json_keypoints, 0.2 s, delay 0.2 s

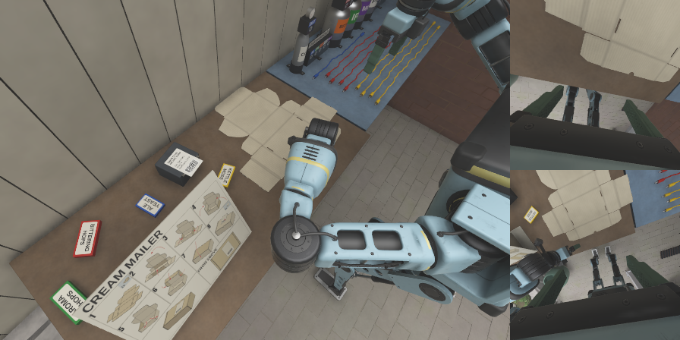R 432 21 477, 0 0 -100, 0 -100 0, 110. L 399 171 150, -8 -25 -96, 24 -94 22, 110. Base. Camera 252 671 858, 33 -40 -86, -68 -73 7
{"right": {"points": [431.4, 20.9, 596.8, 431.6, 85.7, 476.7, 431.7, -44.3, 476.9]}, "left": {"points": [409.5, 201.2, 265.7, 415.0, 110.0, 164.4, 383.6, 232.8, 135.4]}, "base": [0.0, 0.0, 0.000]}

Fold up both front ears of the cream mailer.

{"right": {"points": [431.2, 20.9, 597.1, 431.5, 85.8, 477.1, 431.5, -44.2, 477.2]}, "left": {"points": [397.7, 163.5, 268.4, 403.8, 82.7, 158.5, 383.4, 209.9, 140.8]}}
